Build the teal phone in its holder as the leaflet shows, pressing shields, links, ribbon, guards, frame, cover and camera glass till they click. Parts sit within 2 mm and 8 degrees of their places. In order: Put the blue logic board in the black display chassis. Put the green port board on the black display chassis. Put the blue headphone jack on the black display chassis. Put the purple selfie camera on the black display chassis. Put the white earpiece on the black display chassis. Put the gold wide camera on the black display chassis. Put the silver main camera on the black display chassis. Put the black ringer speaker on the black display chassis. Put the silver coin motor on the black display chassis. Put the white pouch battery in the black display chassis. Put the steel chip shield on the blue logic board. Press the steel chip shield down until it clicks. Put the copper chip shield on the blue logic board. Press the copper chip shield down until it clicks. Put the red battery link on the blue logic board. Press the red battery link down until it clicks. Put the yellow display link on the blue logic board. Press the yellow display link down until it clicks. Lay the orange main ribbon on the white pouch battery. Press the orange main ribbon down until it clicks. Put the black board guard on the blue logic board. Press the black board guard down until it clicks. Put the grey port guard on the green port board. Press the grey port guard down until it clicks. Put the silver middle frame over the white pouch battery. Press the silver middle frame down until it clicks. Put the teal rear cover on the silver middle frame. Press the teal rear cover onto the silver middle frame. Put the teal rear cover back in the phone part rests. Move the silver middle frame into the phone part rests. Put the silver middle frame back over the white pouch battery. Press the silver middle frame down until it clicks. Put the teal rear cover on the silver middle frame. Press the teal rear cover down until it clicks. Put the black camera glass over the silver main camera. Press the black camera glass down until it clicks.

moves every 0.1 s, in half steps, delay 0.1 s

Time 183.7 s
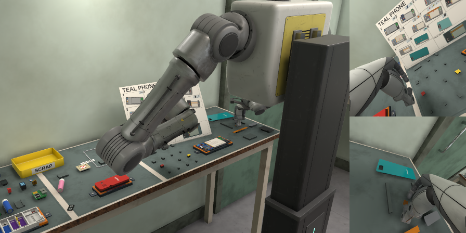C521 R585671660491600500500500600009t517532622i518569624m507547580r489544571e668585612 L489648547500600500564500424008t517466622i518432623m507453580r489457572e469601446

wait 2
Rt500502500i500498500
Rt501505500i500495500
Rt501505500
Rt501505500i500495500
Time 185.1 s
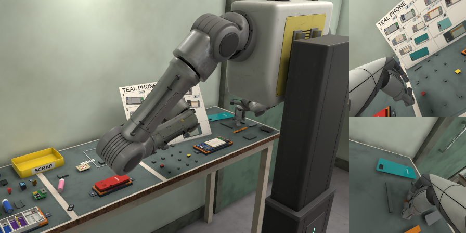C521 R585671660491600500499500600000t518539623i519563624m507547577r489544569e668585612 L489648547500600500564500424008t517466622i518432623m507453580r489457572e469601446

R502480499e503484510
R501470498
R498464492500498500500
R484464476500494500500m500500499r500501499 L501500496
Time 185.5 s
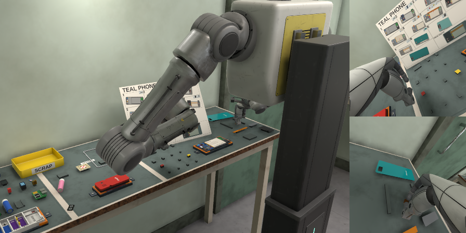C521 R585667660491600500499500600000t518539623i519563624m507547576r489544567e670582613 L489648547500600500564500424008t517466622i518432623m507453580r489457572e469601446

R467468454500488500500
R449480430500482500500e484514503
R438492412500478500500e475526499
R432498406500476500500e469536493
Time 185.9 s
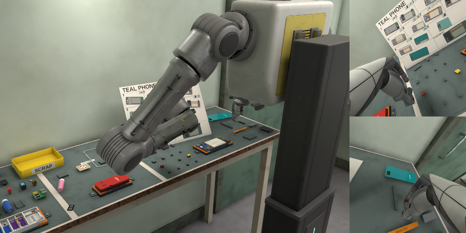C521 R578662650491600499490500599000t518539623i519563624m507547575r489545566e668584614 L489648547500600500564500424008t517466622i518432623m507453580r489457572e469601446

R432498406500476500500e464540490
R433498405500476500500e461542489
R433498405500476500500e457542488
R432498406500476500500e452542487
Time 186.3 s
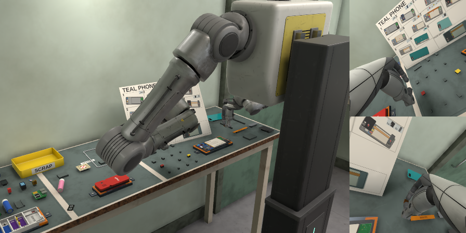C521 R561662628491600498471499596000t518539623i519563624m507547575r489545566e660592611 L489648547500600500564500424008t517466622i518432623m507453580r489457572e469601446

R434500407500476500500e450542486
R434500407499476502500e448540487
R433498405499476502500e443540484
R434498407501478502500e438540483
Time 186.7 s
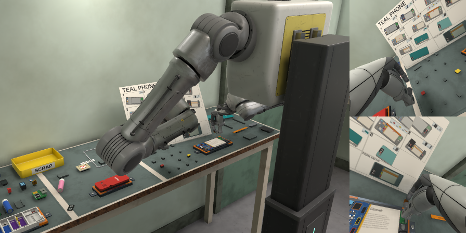C521 R549662612491600497457499590000t518539623i519563624m507547575r489545566e649601608 L489648547500600500564500424008t517466622i518432623m507453580r489457572e469601446

R437498409500478500500e436536482
R449500428500482500500e449528484
R464502450498486501500e465518490
R484506474e482510495
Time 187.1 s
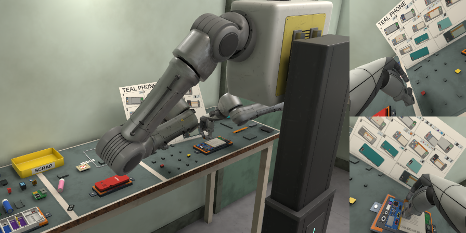C521 R537662596492600497445498583000t518539623i519563624m507547575r489545566e638607605 L489648547500600500564500424008t517466622i518432623m507453580r489457572e469601446

R493506485498496501500
R499504496
R501504498
R502502499
